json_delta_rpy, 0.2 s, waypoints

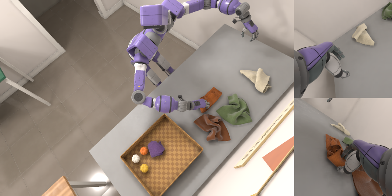R 550 -235 24, 19 20 -96, 66 70 27, 35, tips 15 23 124, 21 73 125, 4 73 125, -12 71 122. L 606 364 152, 0 0 -100, -99 17 0, 52, tips 14 -13 124, 21 -80 125, 4 -80 126, -13 -81 122. Base. Camera 696 -747 1311, -38 26 -89, 82 54 -19

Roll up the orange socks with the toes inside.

{"right": {"position": {"x": 0.9, "y": 0.6, "z": -1.6}, "rotation": {"roll": -0.1, "pitch": 0.1, "yaw": 0.0}, "grip": 0.20, "thumb": {"thumb_x": 1.0, "thumb_y": 13.0, "thumb_z": -3.0}, "index": {"index_x": -1.0, "index_y": -8.0, "index_z": -2.0}, "middle": {"middle_x": 0.0, "middle_y": -4.0, "middle_z": -1.0}, "ring": {"ring_x": 0.0, "ring_y": -3.0, "ring_z": 0.0}}, "left": {"position": {"x": 0.3, "y": -0.1, "z": -0.1}, "thumb": {"thumb_x": 0.1, "thumb_y": -0.5, "thumb_z": 0.0}, "index": {"index_x": 0.0, "index_y": -0.2, "index_z": 0.0}, "middle": {"middle_x": 0.0, "middle_y": 0.6, "middle_z": 0.0}, "ring": {"ring_x": 0.0, "ring_y": 0.4, "ring_z": 0.0}}, "base": {"forward": 0.1, "left": -0.1, "turn_left": 0.0}}
